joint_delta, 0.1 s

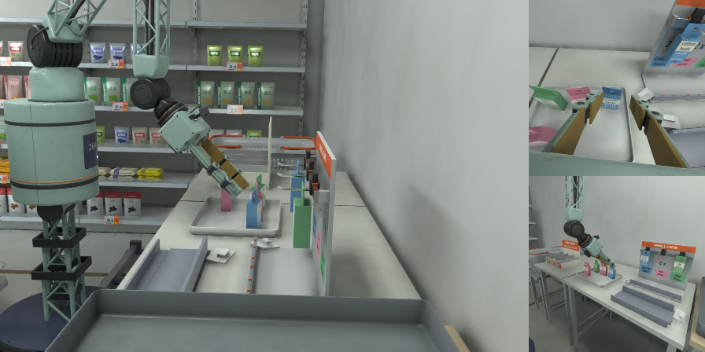R joints 42 53 131 151 49 -3, 679 -417 131, 70 -14 -70, -19 -98 0, 68. Torso joints 222. Base. Camera 779 -1722 458, -2 97 -22, 100 2 2

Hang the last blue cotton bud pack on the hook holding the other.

R490505515517513492500
